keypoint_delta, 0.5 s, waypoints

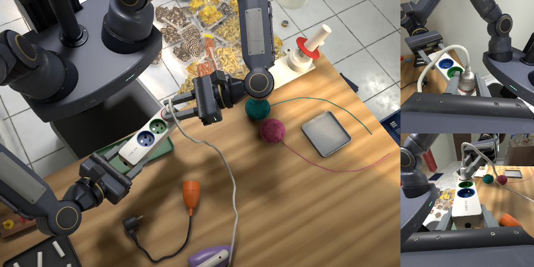R -96 788 253, 56 39 73, 79 2 -62, 54. L -13 759 360, -92 36 -16, -13 10 99, 32. Camera 960, 7 93 37, 100 -8 0

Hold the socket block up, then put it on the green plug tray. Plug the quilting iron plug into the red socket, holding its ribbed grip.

R492505514501544472483540480 L484497491513517483503527545
